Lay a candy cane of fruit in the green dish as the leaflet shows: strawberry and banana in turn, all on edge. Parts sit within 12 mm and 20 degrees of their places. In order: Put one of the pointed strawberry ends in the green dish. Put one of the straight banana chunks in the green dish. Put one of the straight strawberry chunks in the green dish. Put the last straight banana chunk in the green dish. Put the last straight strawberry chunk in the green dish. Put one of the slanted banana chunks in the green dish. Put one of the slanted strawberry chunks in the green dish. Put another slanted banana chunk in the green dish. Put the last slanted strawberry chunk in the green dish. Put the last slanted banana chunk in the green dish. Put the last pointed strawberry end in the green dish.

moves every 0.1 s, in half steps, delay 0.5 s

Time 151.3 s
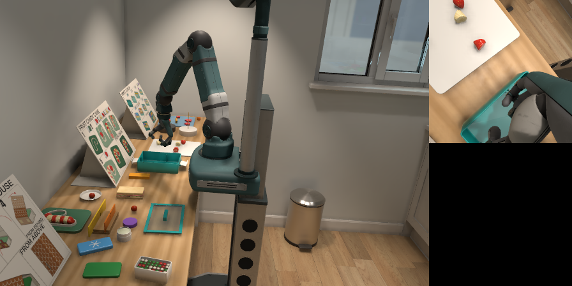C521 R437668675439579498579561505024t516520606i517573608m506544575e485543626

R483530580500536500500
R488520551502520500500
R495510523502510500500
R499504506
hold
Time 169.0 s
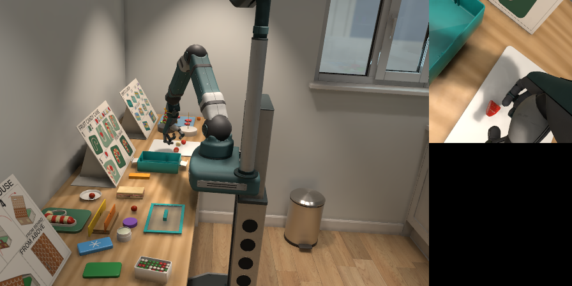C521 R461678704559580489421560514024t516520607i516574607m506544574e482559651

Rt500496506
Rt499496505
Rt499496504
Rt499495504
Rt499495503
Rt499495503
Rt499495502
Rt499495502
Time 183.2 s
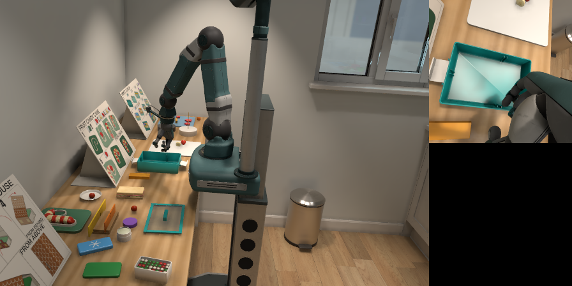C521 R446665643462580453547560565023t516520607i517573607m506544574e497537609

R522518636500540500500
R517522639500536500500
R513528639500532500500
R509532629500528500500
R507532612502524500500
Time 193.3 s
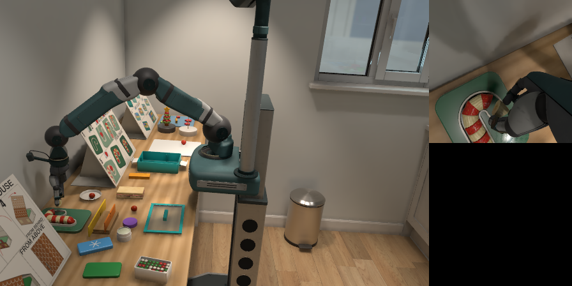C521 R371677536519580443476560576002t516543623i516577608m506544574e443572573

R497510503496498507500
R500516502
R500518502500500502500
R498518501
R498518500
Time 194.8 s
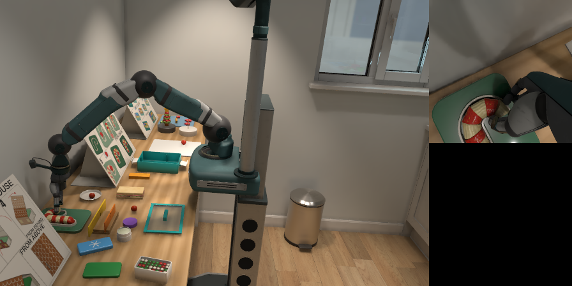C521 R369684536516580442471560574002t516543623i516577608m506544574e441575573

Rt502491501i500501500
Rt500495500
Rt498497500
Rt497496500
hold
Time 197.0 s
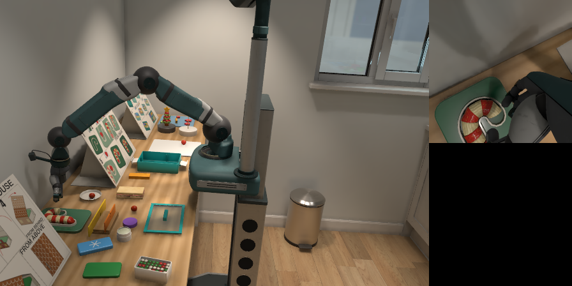C521 R369677537515580441472560575024t516518610i517571607m506544574e444571575

R593490602500520498500
R593492604500522498500
R588494607500526498500
R586494608500528498500
R581494609501532496500
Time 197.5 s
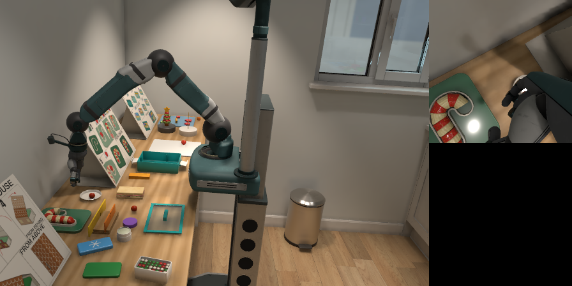C521 R383667551510580440478560577024t516519607i517574608m506544575e456555583

R581494611501536496500
R577496610500538498500
R575498612500542498500
R570498615499546498500
R567498616499548498500
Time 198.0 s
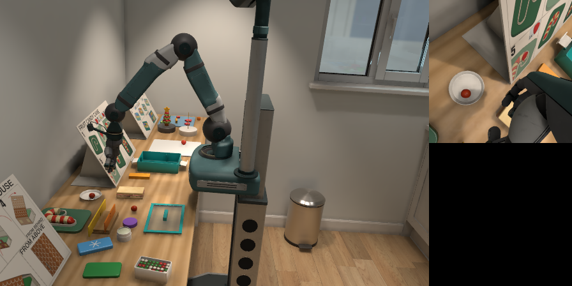C521 R407665579497579439496561579024t516519607i517574608m506544575e475542595

R565500618499550498500
R562500621499552498500
R558502622500554500500
R554502621500552500500
R553504625498550500500
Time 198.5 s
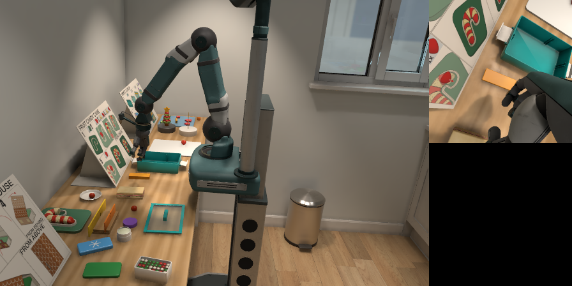C521 R427663610476580444526561575024t516519607i517574608m506544575e492537603

R550504629498548500500
R546506630500546500500
R544506629500542500500
R541506631500538500500
R538508634500534500500
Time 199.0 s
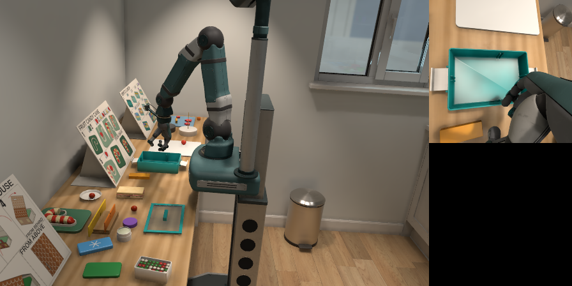C521 R442663642454580461558560554024t516519607i517574608m506544575e497537608

R536508638500532500500
R532510637500528500500
R529520638500526500500
R525532637502522500500
R521542628502518500500
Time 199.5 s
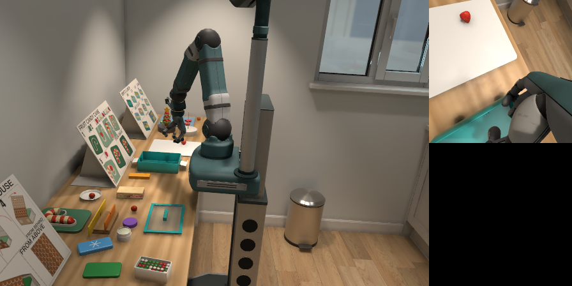C521 R454665677443580481575560526024t516519607i517574608m506544575e494540624

R515548610500516500500
R510542578
R507530549502506500500
R503516523
hold
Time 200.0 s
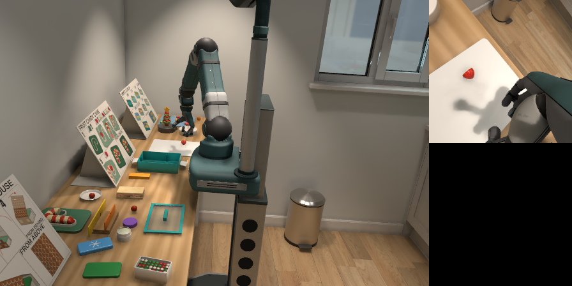C521 R462669714440580495580560506024t516519607i517574608m506544575e492552647

hold
hold
Rt504495508
hold
Rt502495507
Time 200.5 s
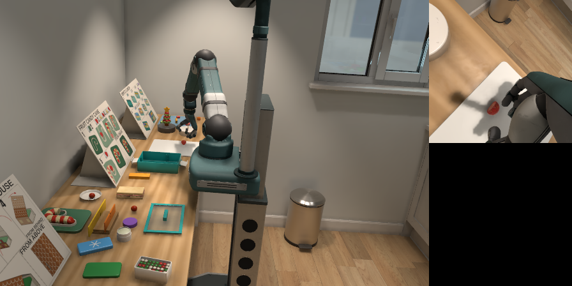C521 R465678732440580500580560500024t516519607i517574608m506544575e492564661

Rt499496506
Rt499496505
Rt499496505
Rt499496504
Rt499495503
Rt499495503
Rt499495502
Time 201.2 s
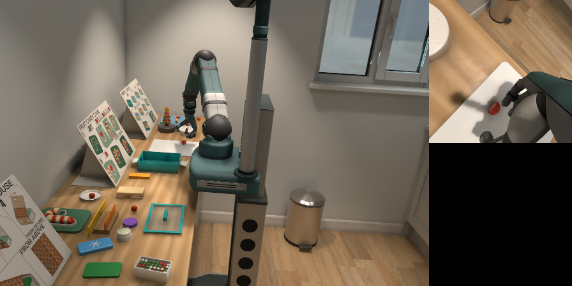C521 R465678732440580500580560500031t519512617i517574608m506544575e491564661

Rt499495502
Rt499494501
Rt501497500
R502506500t501497500
R502514500500498500500t501497500
R502522500t501496500
R500526500t501496500
R500526500
R500524500
R500516500
R500510498t499500500
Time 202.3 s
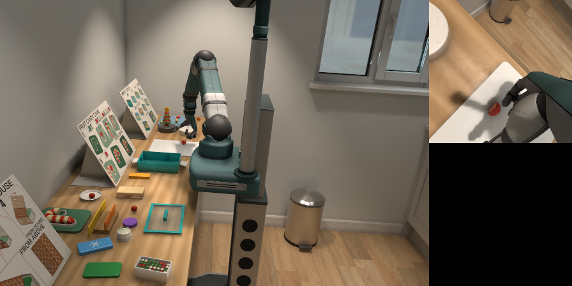C521 R465680732440580500580560500046t518497624i517574608m506544575e491565662

hold
R500502500
hold
hold
Rt499499499
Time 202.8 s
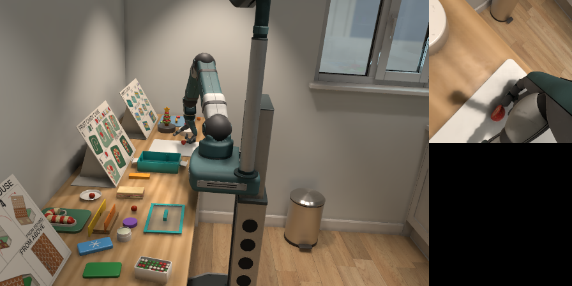C521 R465686732440580500580560500050t519494625i517574608m506544575e491568664

Rt497504501
Rt496511502
Rt495510502
Rt497512502
Rt500512501
Rt501512501
Rt501512501
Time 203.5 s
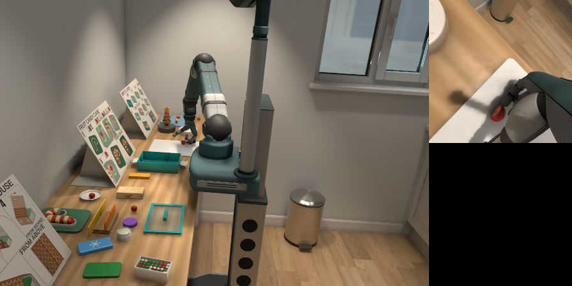C521 R465687732440580500580560500048t516495625i517574608m506544575e491569664

Rt501510501
Rt501511500
Rt500513499
Rt500513499
Rt501512498
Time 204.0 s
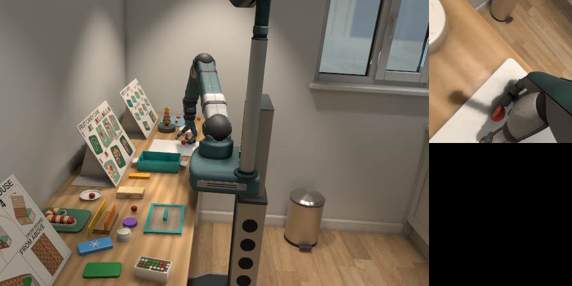C521 R465687732440580500580560500028t513515628i517574608m506544575e491569664

Rt502510498
hold
Rt501507498
Rt501509497
Rt502509497
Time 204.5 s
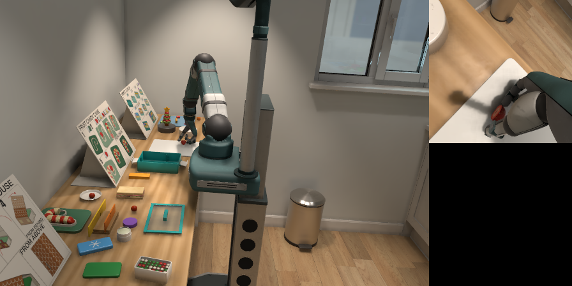C521 R465687732440580500580560500012t514532627i517574608m506544575e491569664

R500494500
R500486500t502506498
R500472500t502505499i500497499
R500460498
R497456487
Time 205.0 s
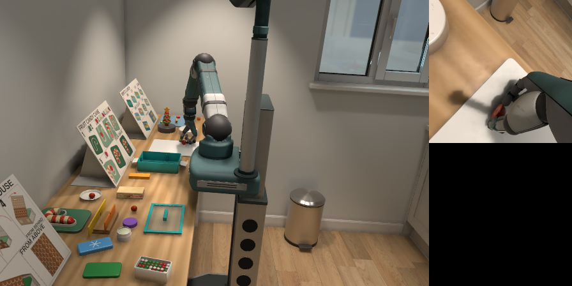C521 R465687732440580500580560501004t515540625i516575608m506544575e491569664

R495460470500498500500
R487466442500494500500
R479474415500492500500
R472482393500488500500
R467486377498486500500
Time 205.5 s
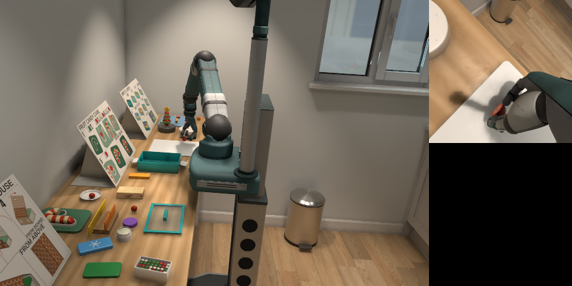C521 R465680732440580500580560500003t517541625i516576608m506544575e491566662

R464488372498482500500
R462490372498480500500
R460492372498476500500
R458494373500474500500
R455494375500470500500
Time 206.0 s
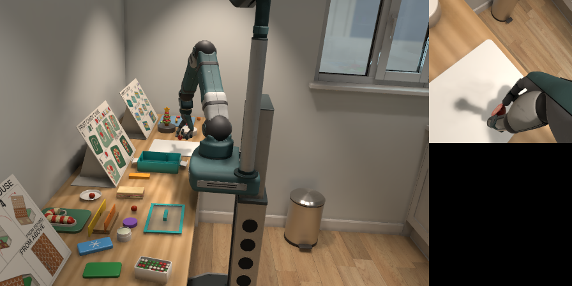C521 R460673710440580496579560507003t517541625i516576608m506544575e491554649

R453494376498468500500
R451496378498464500500
R448496379500462500500
R446496379500460500500
R444496378498456500500
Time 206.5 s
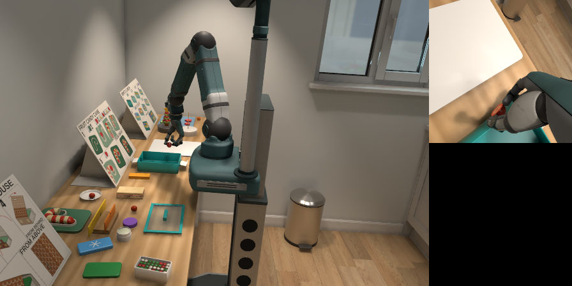C521 R449670675442580484576560523003t517541625i516576608m506544575e490543629

R442498380498456500500
R439500381500456500500
R437500381500456500500
R435500382500456500500
R433502384500460500500
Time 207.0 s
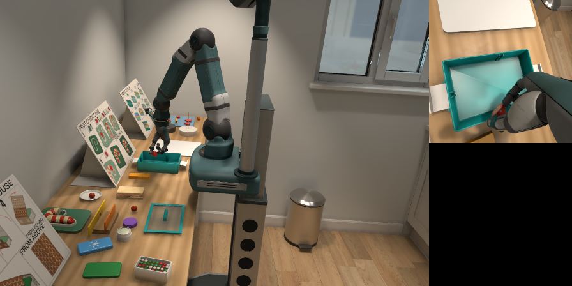C521 R436669641451580465564560547003t517541625i516576608m506544575e489539614

R430504385500462500500
R430504385500466500500
R428504387500468502500
R424506388500472502500
R422506387500474500500
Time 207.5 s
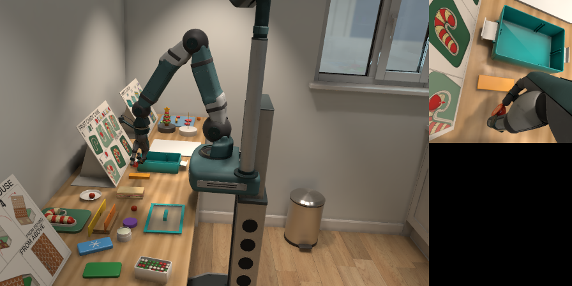C521 R421669608469580448541560569003t517541625i516576608m506544575e483540605

R421508389500478500500
R419508391500480502500
R417512390500482502500
R416516392500486502500
R422518404500488502500
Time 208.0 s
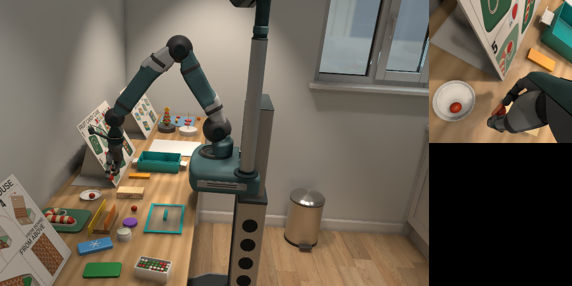C521 R403671577486580442519560578003t517541625i516576608m506544575e469545594

R431518416500490502500
R448516441
R465512463500498502500
R484506482
hold
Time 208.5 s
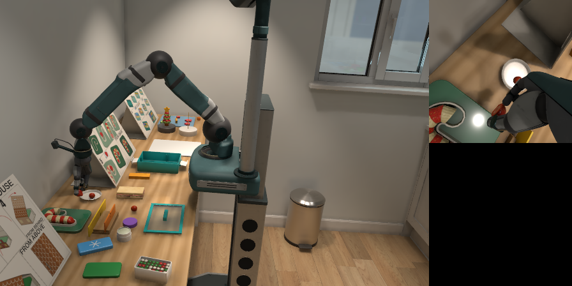C521 R382674547496580440506560580003t517541625i516576608m506544575e453558581

R498498500
hold
hold
hold
R499504504500494500500
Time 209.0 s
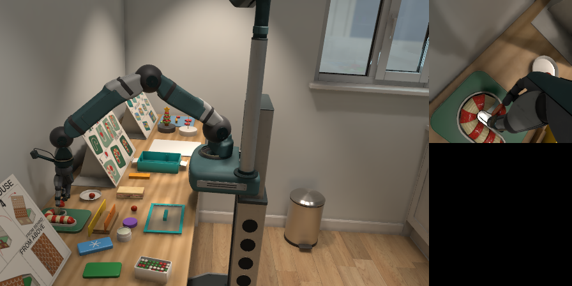C521 R372677536498580440502560580003t517541625i516576608m506544575e445570573

R501510506500490500500
R501514504500492500500
R502516500
R498518500
R496520501
R496516501
R498514500
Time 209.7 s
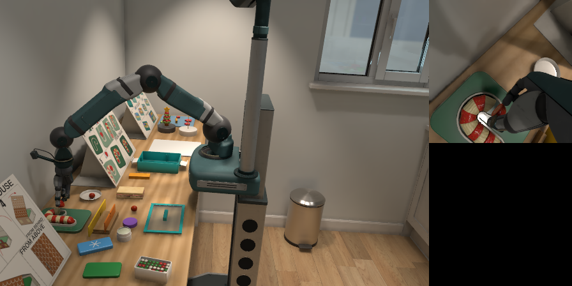C521 R372678536500580440499560580003t517541625i516576608m506544575e445570573

R500512500
R500510500
R500506502
R500504500
R500502500
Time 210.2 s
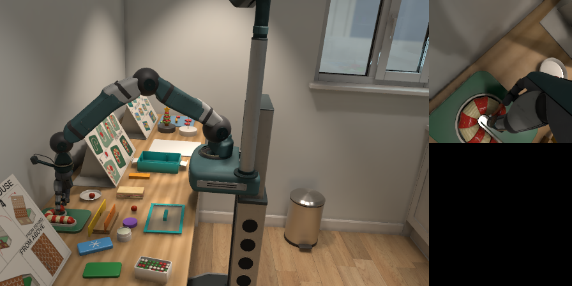C521 R372682537501580440498560580003t517541625i516576608m506544575e443573573

hold
hold
Rt501489502i500499500
Rt504490502i500499500
Rt504490502i500501500
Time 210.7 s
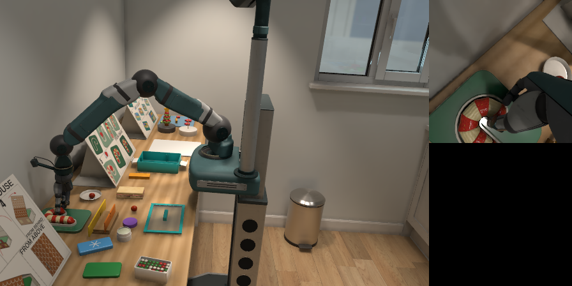C521 R371685537501580440498560580003t517541625i516576608m506544575e442574572

Rt502498500i500501500
Rt499499499
Rt498499499
hold
Rt499499499
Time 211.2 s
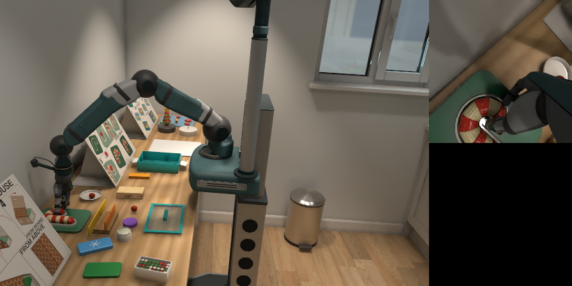C521 R371685537501580440498560580010t518534627i516575608m506544575e442574572

Rt499499499
Rt499498499
Rt499497499
Rt499496499
Rt499489499i500498500
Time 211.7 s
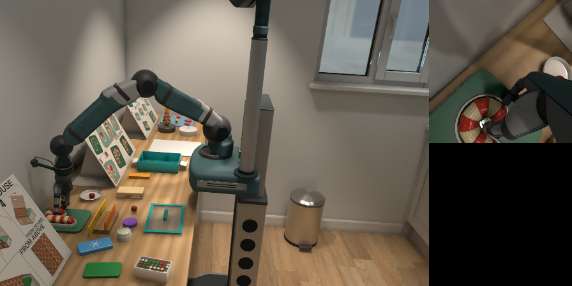C521 R371685537501580440498560580014t519531626i516576608m506544575e442574572

R501496506t499489493
R500492510500502500500t498491484
R501482506t498495484
R500470502t499500489
R500448500t499499503i500496499m500500499
R502430500t500498501i500501500
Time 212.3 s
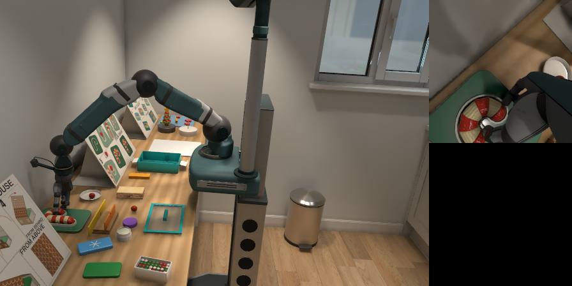C521 R371685537501580440498560580021t517523624i516575608m506544575e442574572

R513428505t501502498i500501500
R528436511
R553454521m500500501
R572470527
R562484523
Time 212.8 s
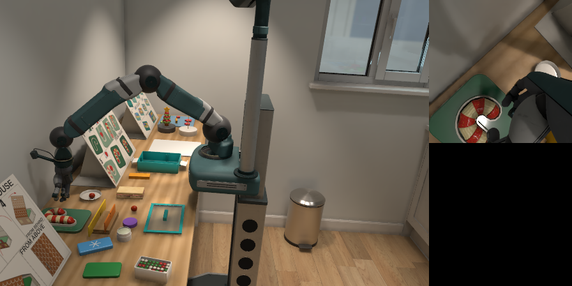C521 R371676538501580440499560580025t516518611i517572607m506544574e444570574

R540496513
R517502506500498498500
hold
hold
R500500500
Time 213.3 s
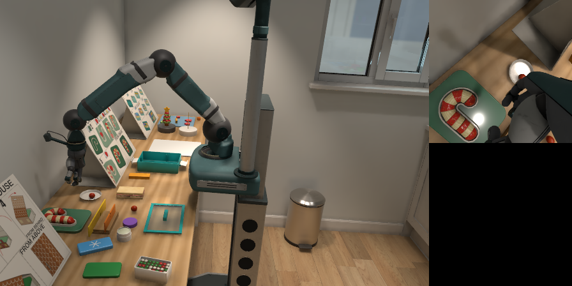C521 R384662542500580440499560580024t517520607i517574607m506544575e456557578

hold
hold
hold
hold
hold
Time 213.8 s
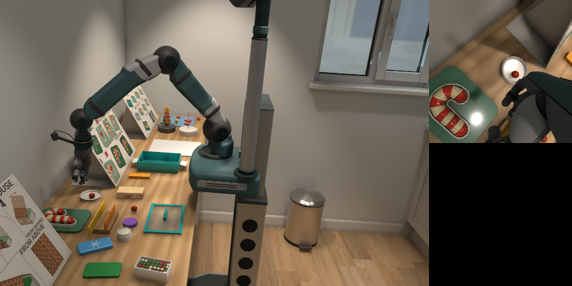C521 R387662544501580440499560580024t517520607i517574607m506544575e459554580

hold
hold
hold
hold
hold
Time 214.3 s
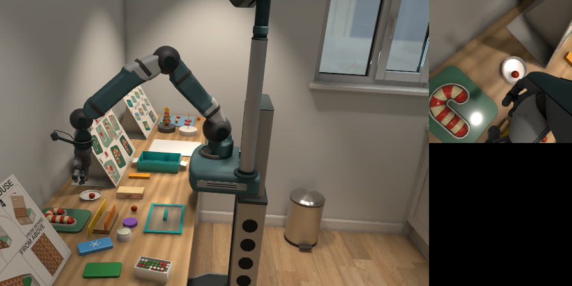C521 R387662544501580440499560580024t517520607i517574607m506544575e459554580

done
